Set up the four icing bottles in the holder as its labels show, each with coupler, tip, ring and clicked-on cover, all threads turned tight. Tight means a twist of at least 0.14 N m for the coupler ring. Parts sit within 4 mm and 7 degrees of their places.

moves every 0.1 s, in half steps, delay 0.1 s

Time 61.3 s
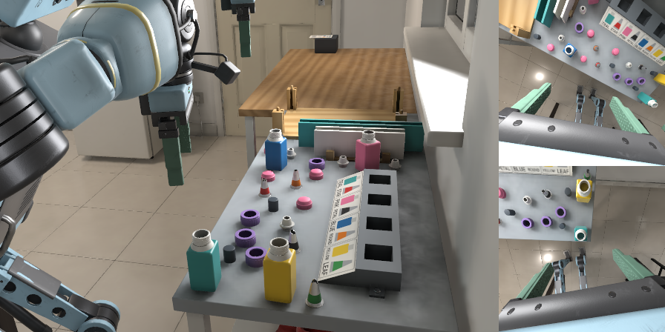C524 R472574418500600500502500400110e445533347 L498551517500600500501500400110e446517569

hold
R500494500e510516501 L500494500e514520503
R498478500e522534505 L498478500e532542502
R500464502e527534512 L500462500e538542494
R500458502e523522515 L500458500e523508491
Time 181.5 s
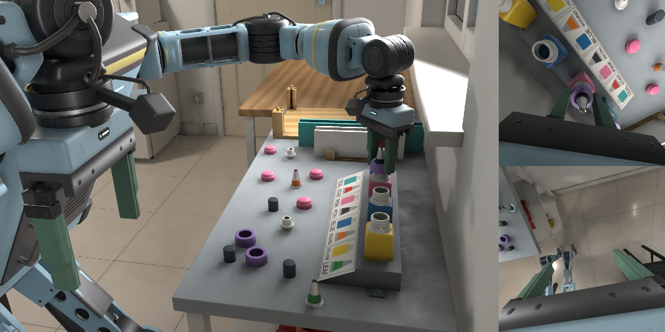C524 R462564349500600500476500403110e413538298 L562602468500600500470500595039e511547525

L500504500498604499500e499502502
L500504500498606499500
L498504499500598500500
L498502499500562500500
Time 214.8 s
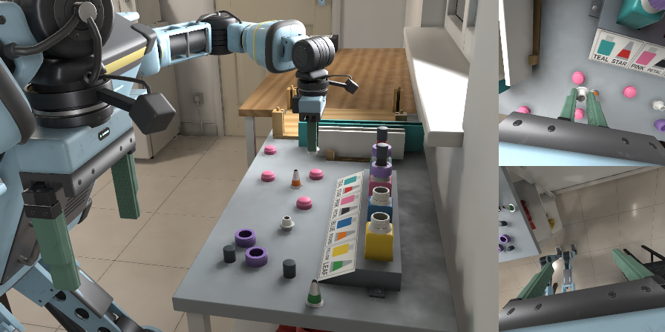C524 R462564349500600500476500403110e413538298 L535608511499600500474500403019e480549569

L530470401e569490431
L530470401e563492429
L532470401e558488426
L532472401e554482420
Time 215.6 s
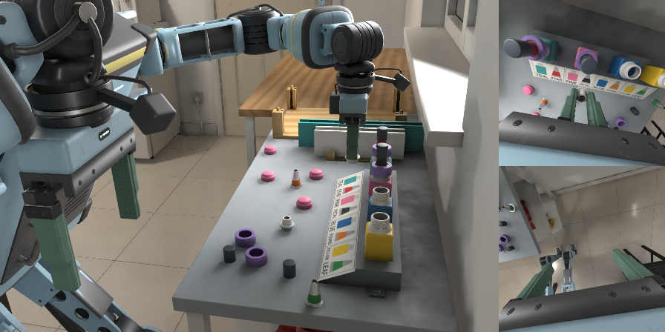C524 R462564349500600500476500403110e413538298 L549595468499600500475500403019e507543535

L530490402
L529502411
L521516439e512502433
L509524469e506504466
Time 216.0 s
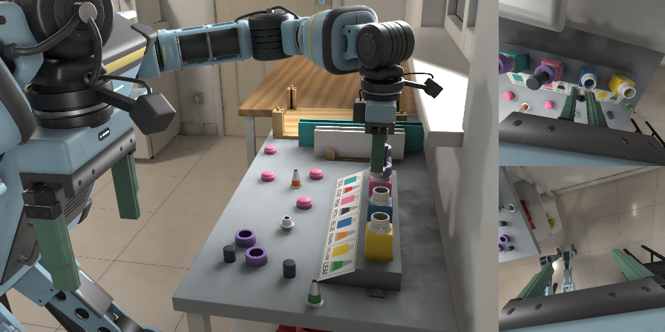C524 R462564349500600500476500403110e413538298 L555594447499600500474500403019e513543513

L503516490
hold
hold
hold
L500502500
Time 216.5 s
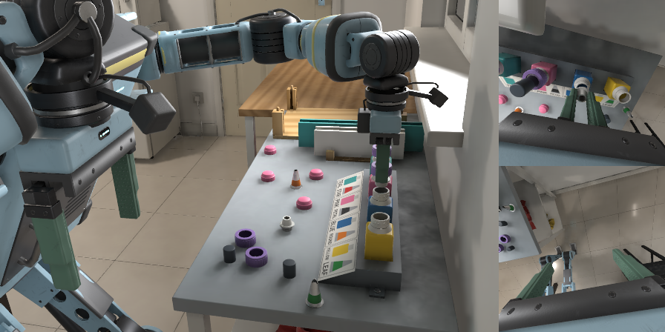C524 R462564349500600500476500403110e413539298 L556597445500600500475500403019e513543509

L500506500
L498510499
L498510499
L500510500
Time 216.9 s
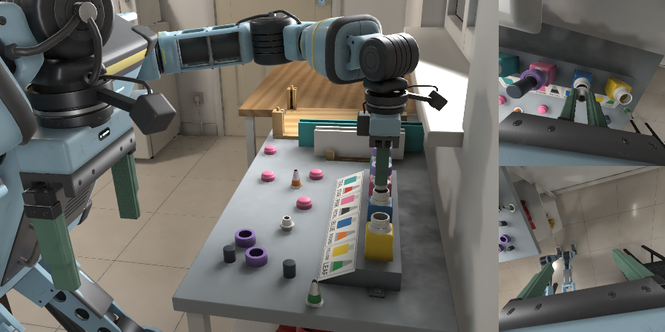C524 R462564349500600500476500403110e413539298 L556598445500600500474500403019e513544509

L500510500
L500512500
L500512500
L499512502
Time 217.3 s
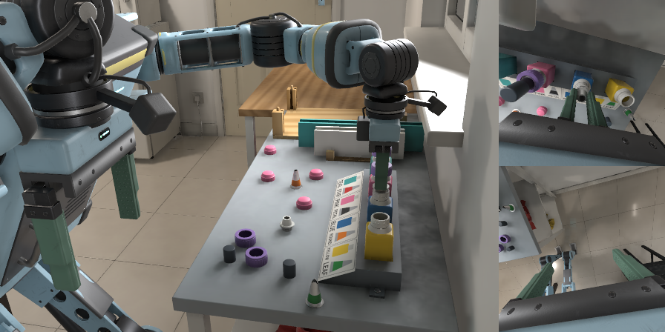C524 R462564349500600500476500403110e413539298 L556600445500600500475500403019e513545509

hold
L500502500
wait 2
L500500500500500500511
hold
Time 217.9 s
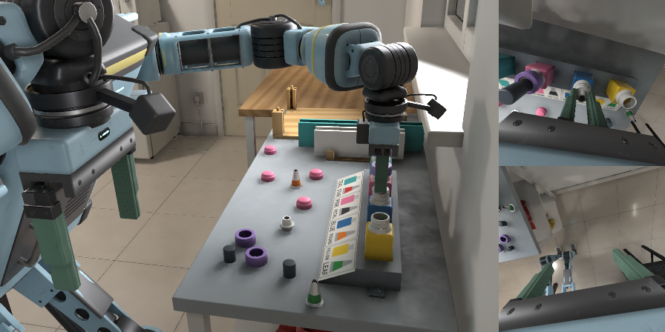C524 R462564349500600500476500403110e413539298 L556601445500600500475500403019e514546510

hold
hold
L499496502
L496476505
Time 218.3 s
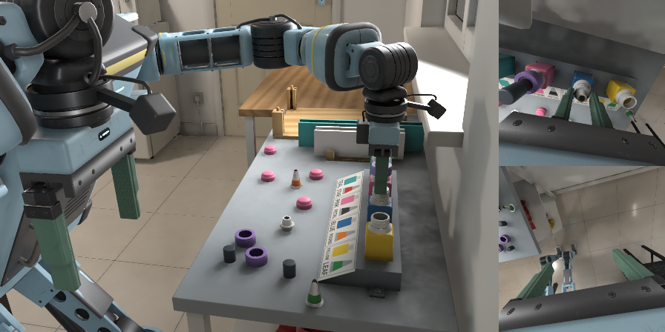C524 R462564349500600500476500403110e413539298 L556601445500600500474500403030e514546510

L491458514
L478462544
L463480574500500500506
L454506588e476498599
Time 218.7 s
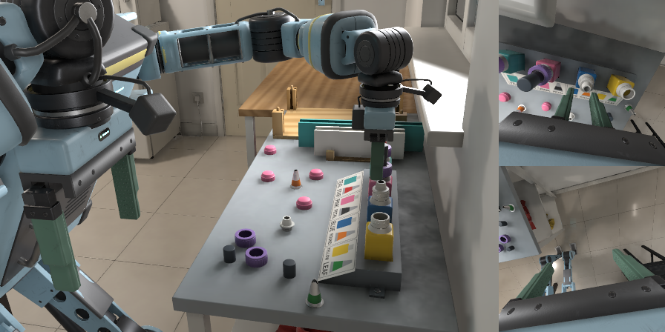C524 R462564348500600500476500403110e413539298 L553595450500600500475500403030e513543515

L452526588499500502500e471506594
L453536586e466516590
L455540587e461518586
L455540585
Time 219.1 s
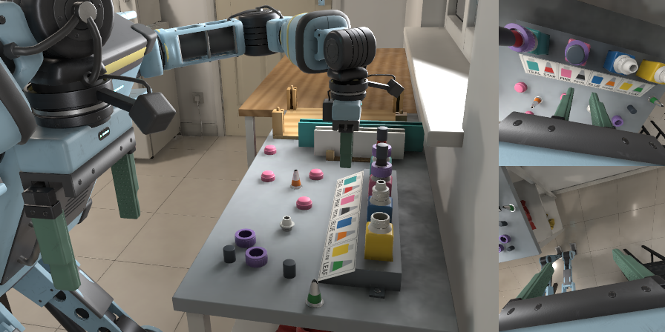C524 R462564349501600500476500403110e413538298 L543599469500600499475499403035e506545537

L453542584
L455542585
L455542585
L456540581
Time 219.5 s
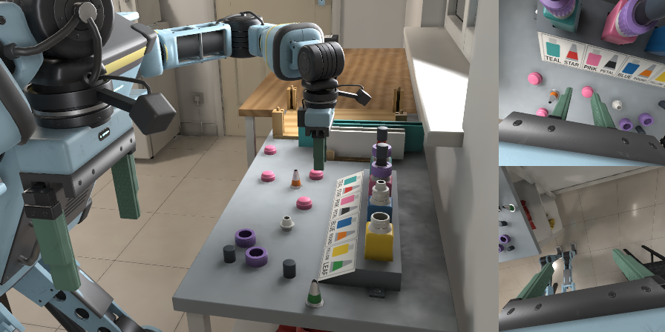C524 R462564349500600500476500403110e413538298 L533608487500600499474499403036e495549555

L460536576
L470528556
L481518536
L491508516
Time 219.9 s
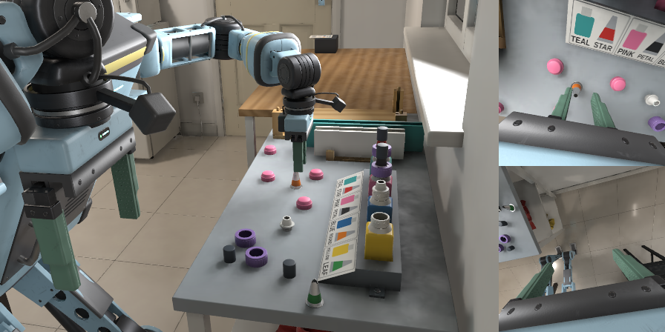C524 R462564349500600500476500403110e413538297 L524616503500600499475499403036e483551567

hold
hold
L500518500
L498536499
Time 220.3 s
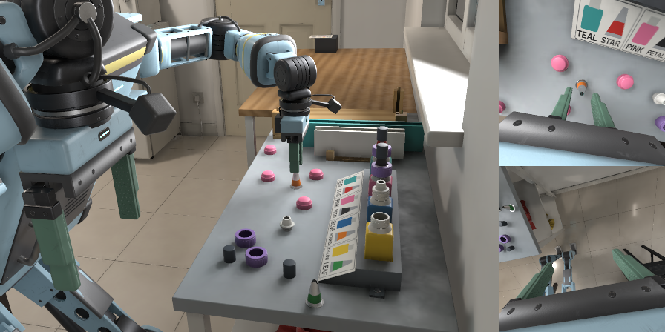C524 R462564349500600500476500403110e413538297 L523617505500600499474499403036e481552569

L498542501
L498538499e506502495
L500528500e506500495
L500514500
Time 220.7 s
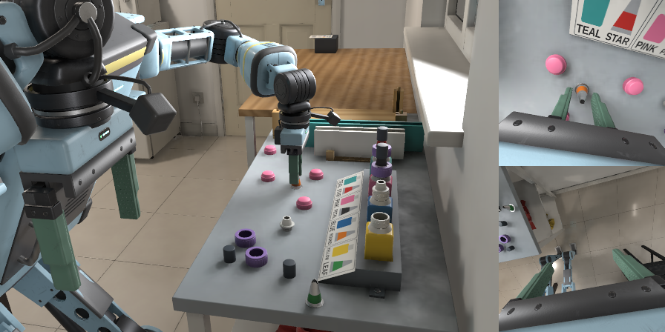C524 R462564349500600500476500403110e413538298 L522625505499600499475499403036e481553568

L498508499
hold
hold
L500498500500500500479
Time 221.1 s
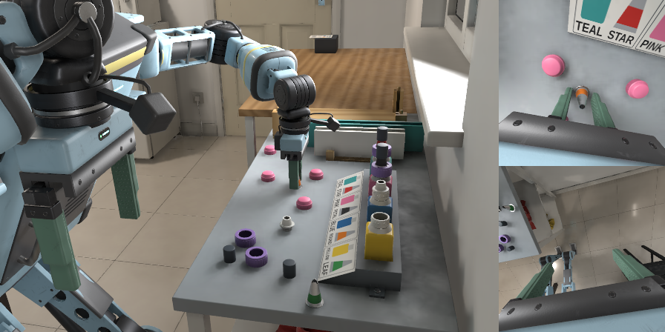C524 R462564349500600500476500403110e413538298 L522627505500600499475499403036e482554568

hold
hold
hold
L502496499
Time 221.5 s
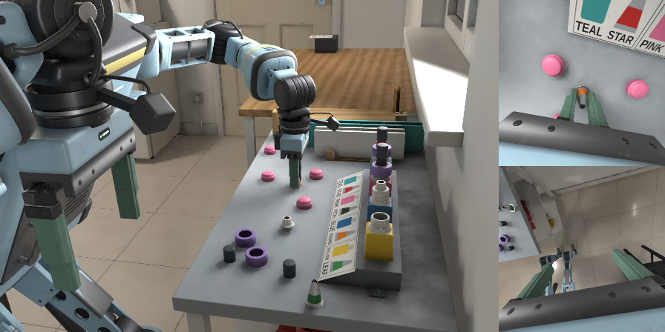C524 R462564349500600500476500403110e413538298 L522627505500600499475499403021e482554568

L505478491500500500492
L511456478
L525446453
L540444431
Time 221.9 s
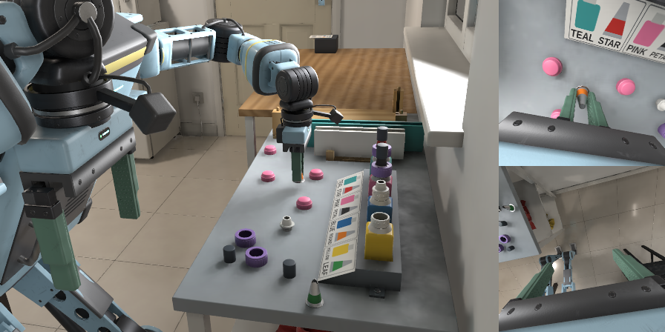C524 R462564349500600500476500403110e413538298 L524620502500600499475499403020e483553567

L546444418
L547446416
L545450415e559478424
L545450413e554474420
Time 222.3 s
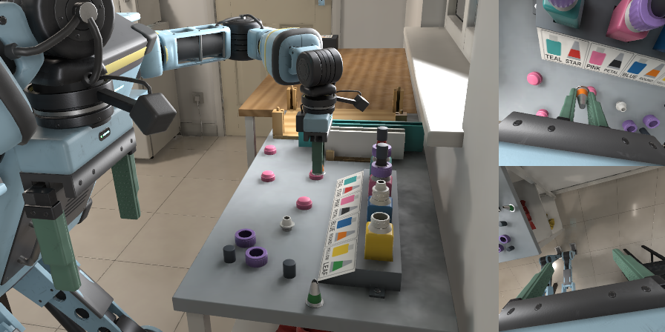C524 R462564349500600500476500403110e413538298 L534608484499600500475499403020e496550554

L547452416e549480417
L547452416e543480413
L547456416e535476412
L548456412
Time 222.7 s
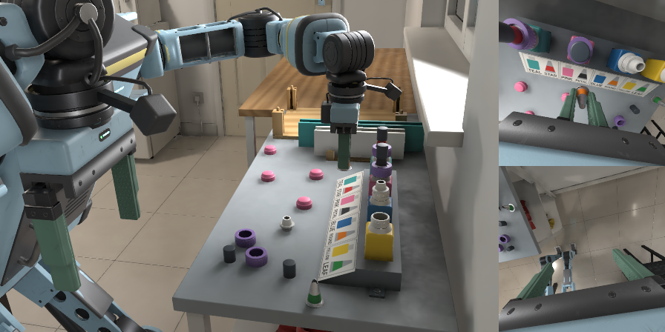C524 R462564349500600500476500403110e413539298 L545598465499600500475499403020e507545535

L547468414
L544484419
L532502443
L518518470
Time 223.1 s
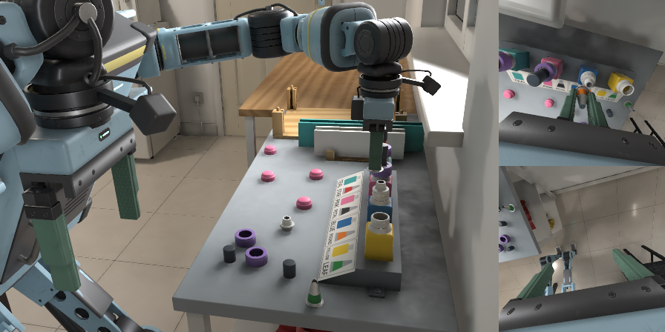C524 R462564349500600500476500403110e413538298 L554592447499600500474499403020e513541514

L507516492
hold
hold
hold
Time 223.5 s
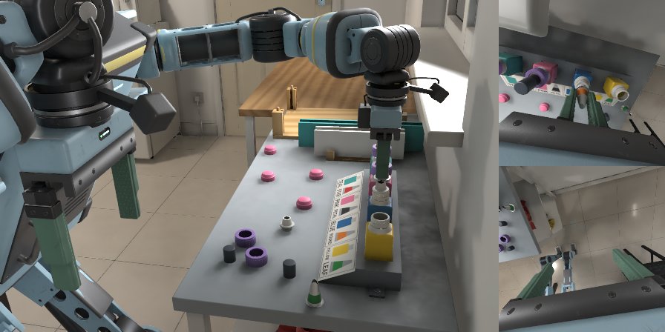C524 R462564349500600500476500403110e413538298 L556594445500600499475499403020e513543509

L500502500
L498506499
L498508499
L498510499
L498510499
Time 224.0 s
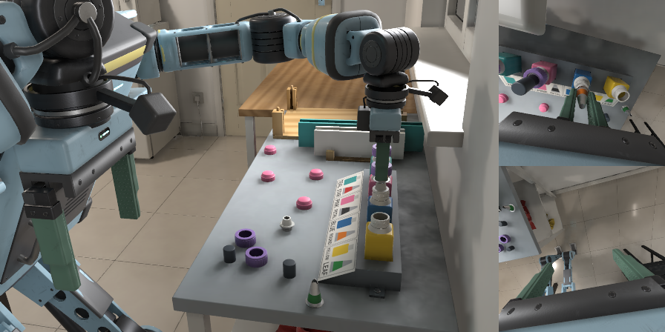C524 R462564349500600500476500403110e413538298 L556596445500600499475499403020e513543509

L499510502
L499510502
L500510500
L500510500
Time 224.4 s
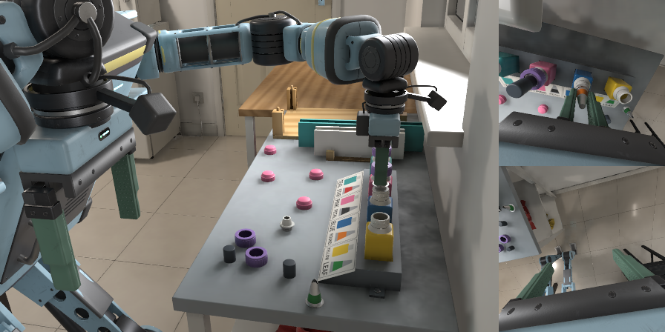C524 R462564349500600500476500403110e413538298 L555598445500600499475499403020e513544510

L500510500
L500510500
hold
hold
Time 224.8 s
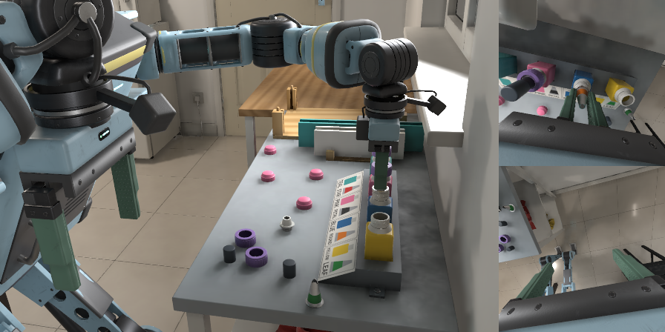C524 R462564349500600500476500403110e413538298 L555600445500600499475499403020e513546510

L500504500500500500512
hold
hold
hold
L498496499500498500500
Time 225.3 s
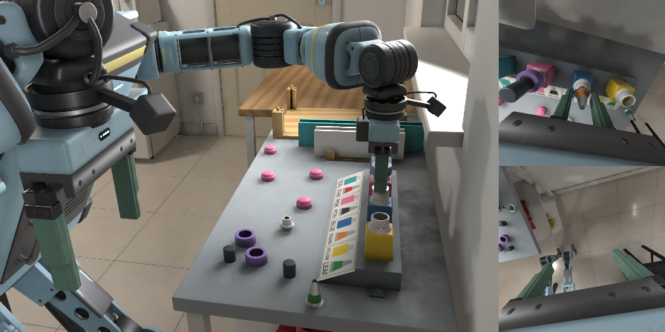C524 R462564349500600500476500403110e413538298 L555600445500600500475499403032e513546510

L487488500500492500500
L470484501500482500500
L444498504500472500500e496492532
L423518506500466500522e493496542
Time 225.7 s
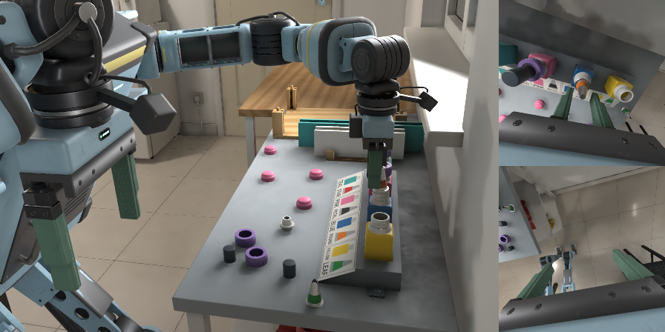C524 R462564349500600500476500403110e413538298 L551598445500600499484499401032e513545512

L415530505499464502500
L415534505499464502500
L415538505501462502500
L417536504502462501500
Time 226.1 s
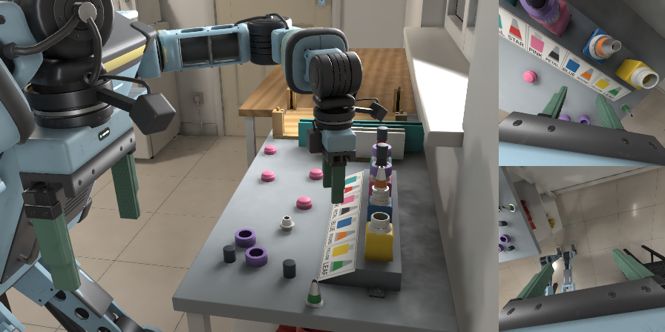C524 R462564349500600500476500403110e413538298 L532605447500600499511499401054e512546520

L417536504500464500500
L415538505499464502500e497514516
L415538505499462502500
L417536504500462500500
